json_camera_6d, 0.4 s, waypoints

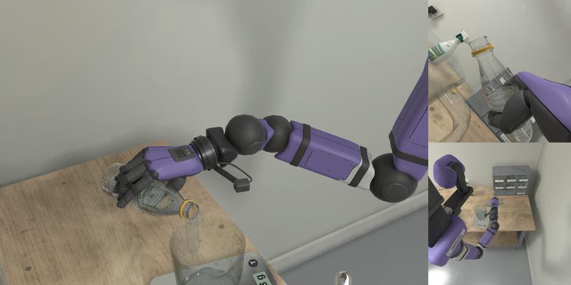R -138 107 865, -66 71 24, -58 -29 -76, 38, tips 17 23 121, 20 80 123, 3 71 123, -13 77 119, -27 78 107. Base. Camera 739, -2 -83 -56
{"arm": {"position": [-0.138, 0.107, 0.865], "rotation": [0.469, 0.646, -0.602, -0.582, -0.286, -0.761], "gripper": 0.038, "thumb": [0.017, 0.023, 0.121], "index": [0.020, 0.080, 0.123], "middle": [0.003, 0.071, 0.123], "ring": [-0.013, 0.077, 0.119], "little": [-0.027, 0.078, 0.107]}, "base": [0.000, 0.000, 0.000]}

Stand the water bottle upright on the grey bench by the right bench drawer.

{"arm": {"position": [-0.136, 0.126, 0.876], "rotation": [0.475, 0.386, -0.791, -0.748, -0.297, -0.593], "gripper": 0.023, "thumb": [0.018, 0.050, 0.112], "index": [0.021, 0.073, 0.123], "middle": [0.004, 0.058, 0.119], "ring": [-0.013, 0.074, 0.118], "little": [-0.027, 0.077, 0.107]}, "base": [0.000, 0.000, 0.000]}
